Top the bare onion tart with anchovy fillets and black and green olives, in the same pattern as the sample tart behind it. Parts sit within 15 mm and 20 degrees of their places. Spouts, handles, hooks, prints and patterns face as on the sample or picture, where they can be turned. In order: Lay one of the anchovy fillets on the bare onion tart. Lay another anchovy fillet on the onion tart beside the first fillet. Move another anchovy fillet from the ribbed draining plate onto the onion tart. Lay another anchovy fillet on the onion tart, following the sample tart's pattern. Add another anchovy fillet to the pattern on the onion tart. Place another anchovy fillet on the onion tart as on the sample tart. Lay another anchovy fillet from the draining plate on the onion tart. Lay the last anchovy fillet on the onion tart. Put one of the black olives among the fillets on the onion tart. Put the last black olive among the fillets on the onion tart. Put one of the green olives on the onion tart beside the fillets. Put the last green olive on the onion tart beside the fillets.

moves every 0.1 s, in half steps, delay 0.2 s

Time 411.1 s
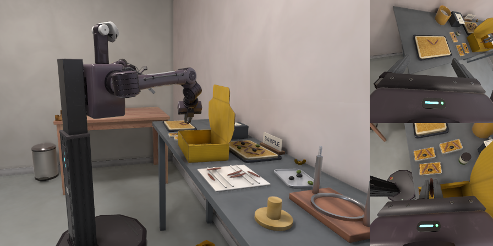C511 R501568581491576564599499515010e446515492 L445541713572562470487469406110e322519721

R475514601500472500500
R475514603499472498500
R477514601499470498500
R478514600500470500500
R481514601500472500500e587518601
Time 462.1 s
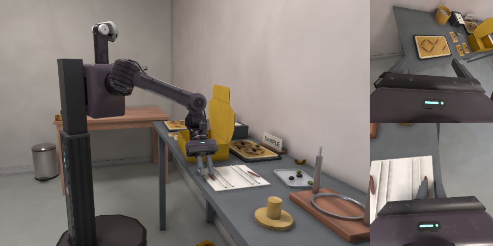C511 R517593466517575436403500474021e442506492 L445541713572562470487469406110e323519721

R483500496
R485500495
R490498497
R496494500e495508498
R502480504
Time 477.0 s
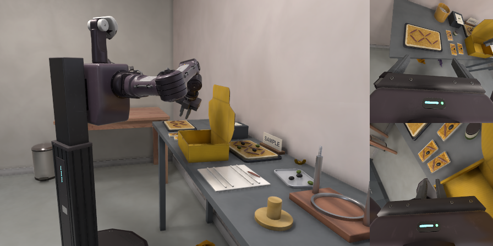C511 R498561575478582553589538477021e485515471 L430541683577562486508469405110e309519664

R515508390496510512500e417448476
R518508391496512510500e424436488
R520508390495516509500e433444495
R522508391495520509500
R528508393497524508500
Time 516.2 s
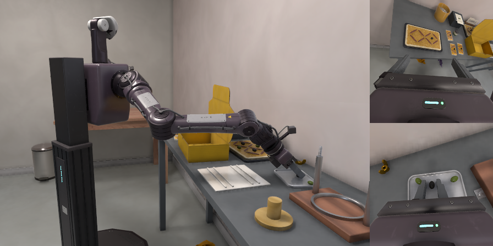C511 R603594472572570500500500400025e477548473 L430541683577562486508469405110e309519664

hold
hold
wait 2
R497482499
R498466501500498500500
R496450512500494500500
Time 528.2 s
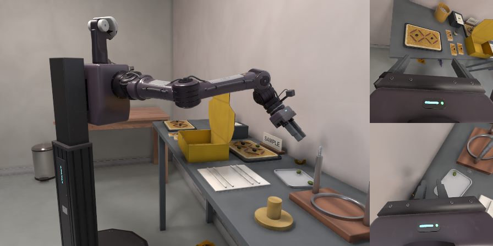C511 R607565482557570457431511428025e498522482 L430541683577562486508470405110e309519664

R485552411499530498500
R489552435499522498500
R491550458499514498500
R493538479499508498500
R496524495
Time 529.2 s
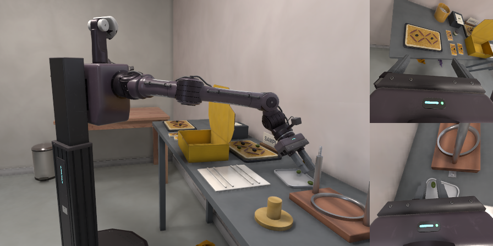C511 R603585457543569441413512452025e501521485 L430541683577562486508469405110e308518664

hold
hold
R494496502
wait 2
R498502496503502497500
R501508493504504494500
R502520488504504490500
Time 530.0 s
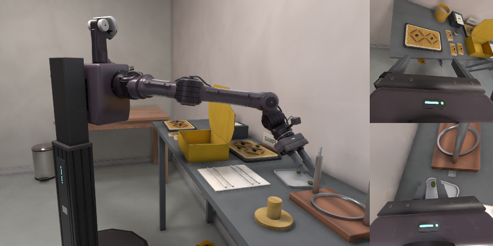C511 R603585457543569441413513452025e500521485 L430541683577562486508469405110e308518664

R504528488506504489500
R500526489505504491500
R498520496502502495500
R497514499
R498506501
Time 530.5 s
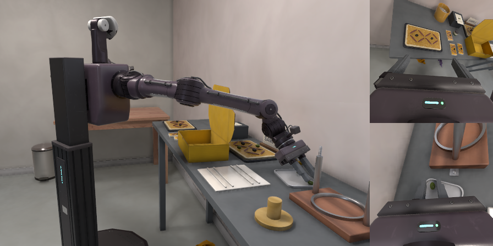C511 R604592455546568443413522456025e500521485 L430541683577562486508470405110e308518664

hold
hold
R496498500500500500487
hold
hold
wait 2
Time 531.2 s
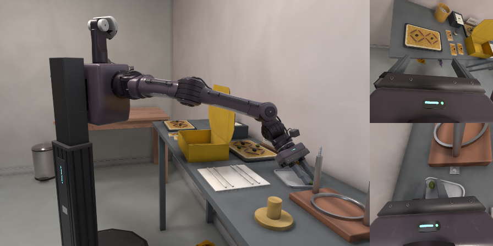C511 R604593455546568443413522456025e501521486 L430541683577562486508469405110e308518664

hold
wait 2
R497482499
R496466502
R497450514502494499500
R498436531503488501500
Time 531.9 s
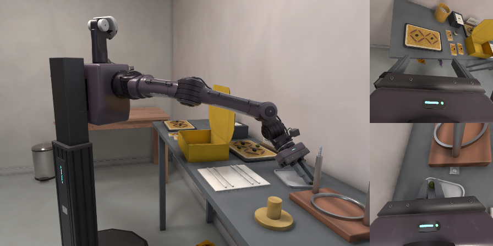C511 R604592455546568443413522456014e501521485 L430541683577562486508469405110e308518664

R499430556501480502500
R502432579501470502500
R501440592501466502500
R501450597502464504500
R500454600502464504500
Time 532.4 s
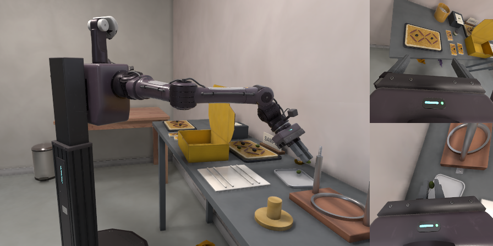C511 R605576467554569452421522443014e494523479 L430541683577562486508469405110e308518664

R498456600502464504500
R496458601502462504500
R494460602500462504500
R490460601499464503500
R488462602499462503500
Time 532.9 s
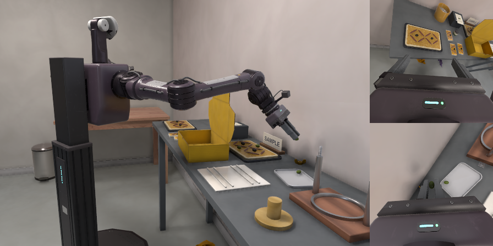C511 R605564495565571473445520419014e494523478 L430541683577562486508469405110e308518664

R486464603500462504500
R482464603500462504500
R480464603499464503500
R477466602499464503500
R473470602499462503500
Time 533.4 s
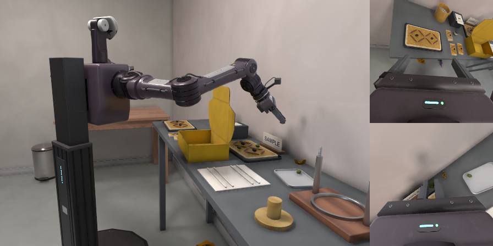C511 R602554524567574497477517404014e498520482 L430541683577562486508469405110e308518664

R471472603499462503500
R468474602499462503500
R466476601498462501500
R461478600498462501500
R459480599498464501500e517478532
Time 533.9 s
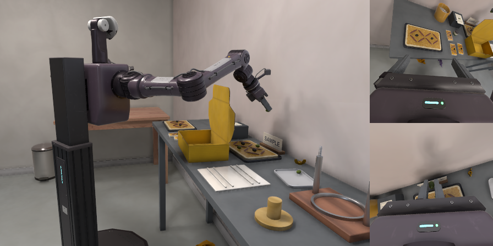C511 R595546553563575519512515402014e503516488 L430541683577562486508469405110e308518664

R454482599498464501500e517474532
R452484598497462499500
R448490595497462499500
R446494596497462499500
R442496595497462499500
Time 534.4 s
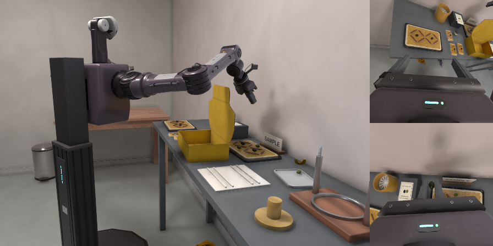C511 R584541581552576538546513412014e508511496 L430541683577562486508469405110e308518664

R439500592497462499500
R435500589499464498500
R433504588499464498500e512482540
R431508585499462498500
R428510584501464497500
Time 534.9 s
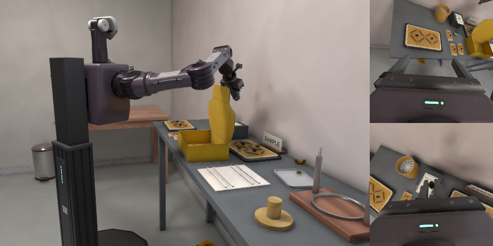C511 R568541607536577552574510433014e512507506 L430541683577562486508469405110e308518664

R427516580501464497500
R424518579501464497500
R423522575501464497500
R420524574501464497500e507492549
R420526570501464497500e506494552
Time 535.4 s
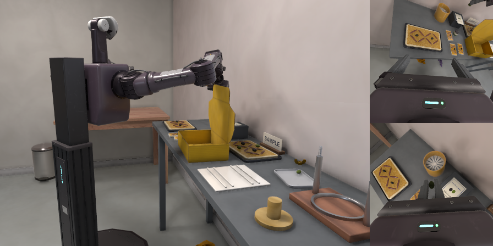C511 R548545631518577561593508463014e515505518 L430541683577562486508469405110e308518664

R419528566501466497500
R418532564503466497500
R417534562503466497500
R419536560504466498500
R417538556504466498500
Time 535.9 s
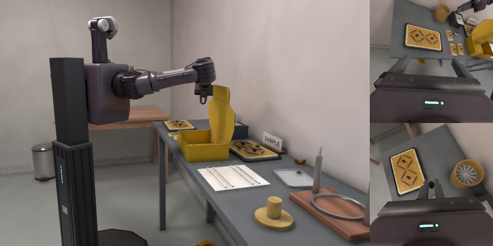C511 R525553651499576565600505497014e517505531 L430541683577562486508469405110e308518664

R416542554504468498500
R415544552504468498500
R417544549504468498500e487510568
R416546548504468498500
R419550546504468498500
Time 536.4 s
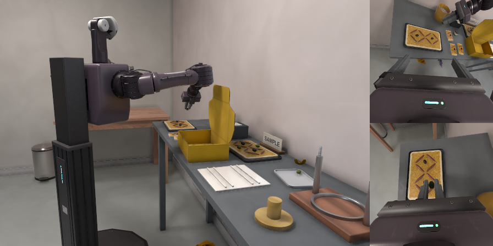C511 R502565668479575563596503529014e516509548 L430541683577562486508469405110e308518664

R424558542504472498500
R440558533504478500500
R457556522504482500500
R474546511502490499500
R490536502
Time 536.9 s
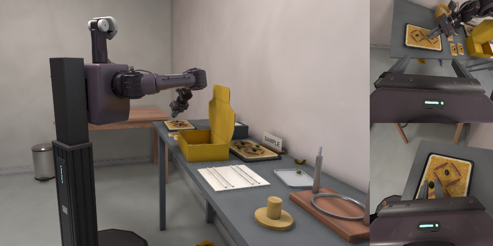C511 R481580680463573557584501554014e511515565 L430541683577562486508469405110e308518664

R499524498
R498516496500500500511
hold
hold
hold
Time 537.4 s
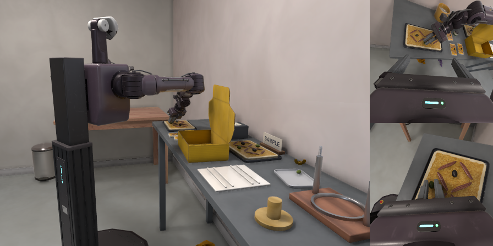C511 R477590682460573556581500558014e509519569 L430541683577562486508469405110e308518664

hold
hold
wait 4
R502500495
R504500494
hold
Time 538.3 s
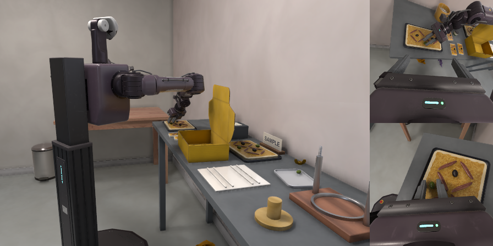C511 R477590682460573556582500558025e509519569 L430541683577562486508469405110e308518664

hold
R499484498
R500468496
R511450489503498501500
R523436477
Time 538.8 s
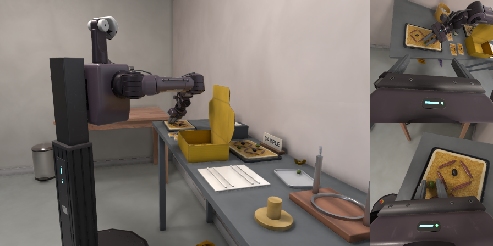C511 R478589682460573555582500558025e510519569 L430541683577562486508469405110e308518664

R545432462
R562434451500498500500
R571440442502496499500
R576448438
R577454436
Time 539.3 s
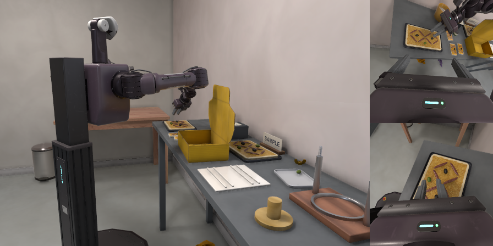C511 R487573675460572556581500559025e513511559 L430541683577562486508469405110e308518664

R577456434499498498500
R576460432501500497500
R575464430
R576468428500502500500
R576470428502502499500
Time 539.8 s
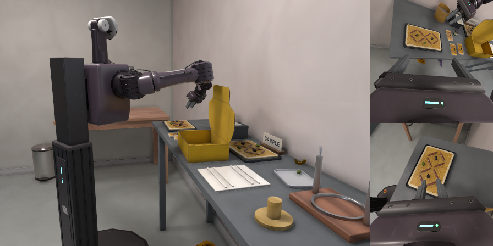C511 R509560657460572556580498560025e517505542 L430541683577562486508469405110e308518664

R575474424502504499500
R574476422500506500500
R571482421500508500500e494486459
R570484419501510497500
R570488417501510497500
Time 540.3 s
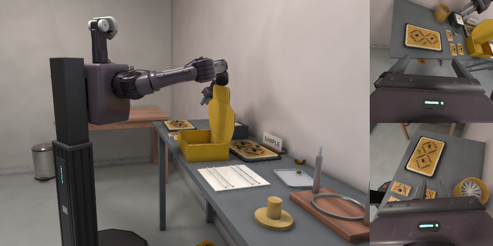C511 R530552637462572559582497557025e516502528 L430541683577562486508469405110e308518664

R568492414500510500500
R566496414500512500500
R564496413501514497500
R560500410501516497500
R560504408500518500500
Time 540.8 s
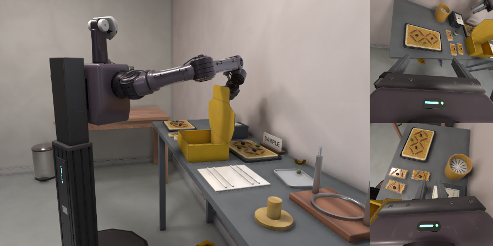C511 R550550614469571563588495548025e514501516 L430541683577562486508469405110e308518664

R558506409500520500500
R554508411501520497500
R553512407501520497500
R550514406499522498500
R547516405499524498500
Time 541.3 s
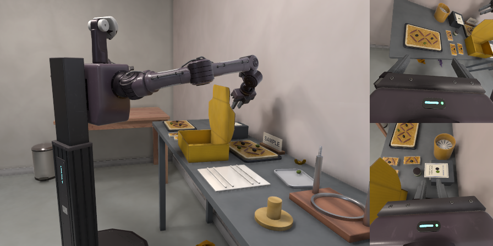C511 R567551589482571568595494532025e511504505 L430541683577562486508469405110e308518664

R545518404501524497500
R542520403501526497500
R540520403499528498500
R538522402499528498500
R535524401499530498500
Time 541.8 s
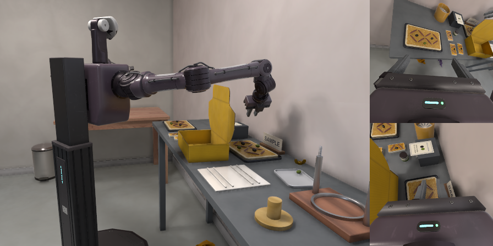C511 R581556562499570571599492509025e507510495 L430541683577562486508469405110e308518664

R532524400499530498500
R531524401501530497500
R528526400501532497500
R525526399499534498500
R525526399499536498500
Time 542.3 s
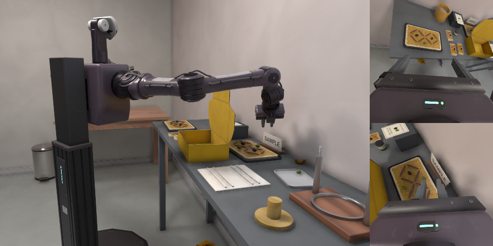C511 R591564534520570569598490481025e502518487 L430541683577562486508469405110e308518664

R523528398499536498500
R518528397499536498500
R518528397499536498500
R516530398499536498500
R513534401499536498500
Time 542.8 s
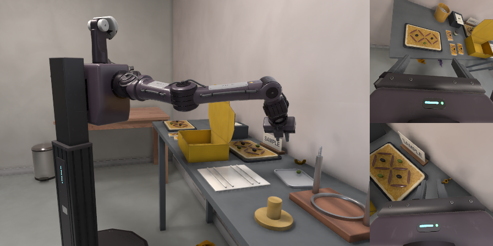C511 R599572505543569558586489449025e496525480 L430541683577562486508469405110e308519664

R512534419499530498500
R508532440499522498500e495516498
R503526466499514498500e497518499
R499520487
R498510496
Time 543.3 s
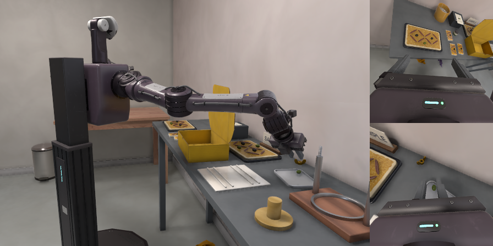C511 R603582481559569542567488427025e492529477 L430541683577562486508470405110e308518664

R497502499
hold
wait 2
R496498500
R494496502
R493496503
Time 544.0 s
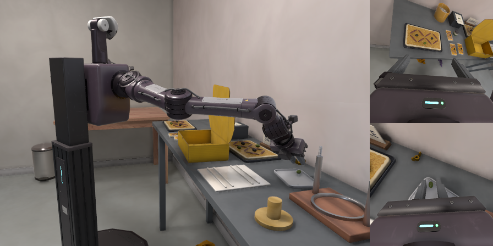C511 R603585480560569541565488425025e491531477 L430541683577562486508469405110e308519664

hold
hold
R498496501
hold
R504508505
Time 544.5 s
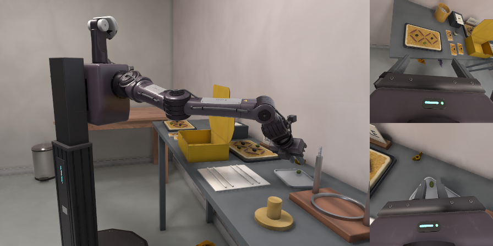C511 R603585480560569541565488425025e490531476 L430541683577562486508469405110e308519664

R510524509
R512530508
R507530506e509492505
R502522504e504492500 Le502506499
R496514502e501496497
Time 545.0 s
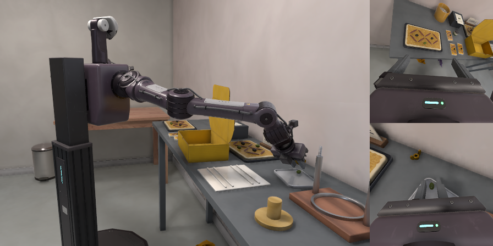C511 R605591482560569541565488425025e493531478 L430541683577562486508469405110e308519664

R496506500500500500500e502498499
hold
hold
R497496499500500500487
hold
hold
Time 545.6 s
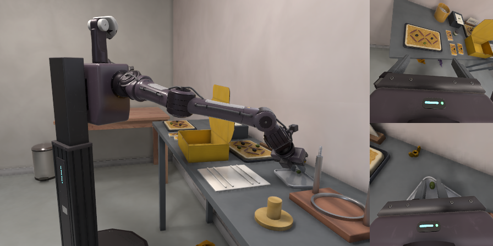C511 R605594482560569541565488425025e493530478 L430541683577562486508469405110e309520664

hold
hold
hold
hold
hold
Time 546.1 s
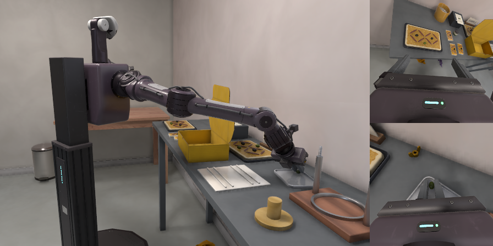C511 R606594482560569541565488425014e493529478 L430541683577562486508469405110e309520664

R496484502
R497468503
R492448512500496500500
R487436527500494500500
R480434551500490500500
R472438574500486500500
